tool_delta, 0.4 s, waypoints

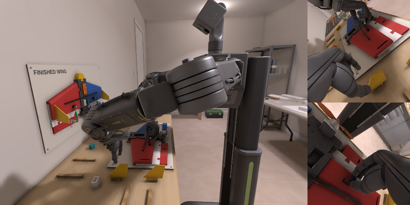R -25 358 722, -22 96 -15, 96 19 -23, 9, tips 13 27 105, 20 47 106, 5 49 105, -8 35 50, -18 34 45. L -144 321 503, 0 100 0, -8 0 -100, 25, tips 13 -13 104, 13 -65 106, 5 -36 62, -9 -34 55, -18 -33 50. Base. Camera 426, -1 23 97, 100 3 0

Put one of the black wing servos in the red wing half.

R500502504500500498491t501507498i499495498m500498499r500500500l500499501 L500500500500500500501t500500500i500500500m500499500l499500500 B500500500
